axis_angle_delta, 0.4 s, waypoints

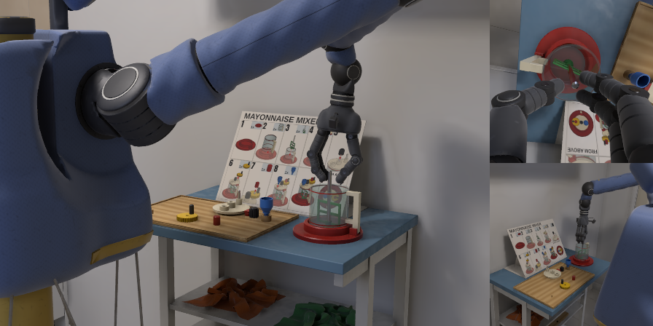R 625 -332 155, -8 7 -99, -30 95 9, 19, tips 0 -22 176, 15 21 178, -15 18 177. Camera -806 -1283 514, 74 64 -19, 66 -75 0

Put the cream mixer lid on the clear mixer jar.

position: 0.0 0.1 1.8; gripper: 2.3; thumb: 0.0 -0.3 0.0; index: 0.0 0.3 0.0; middle: 0.0 0.4 0.1
